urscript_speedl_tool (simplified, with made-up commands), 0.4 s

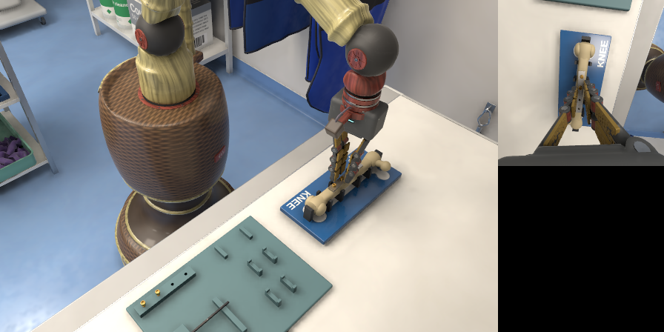R 196 651 621, 0 100 -1, -79 0 62, 13. Base. Camera 730, 0 72 70, 100 0 0

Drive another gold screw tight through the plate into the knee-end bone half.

speedl(in_tool([-0.001, 0.005, -0.001, 0.00, 0.00, -0.59]), a=5)
rq_move(255)
set_base([0.000, 0.000, 0.000])
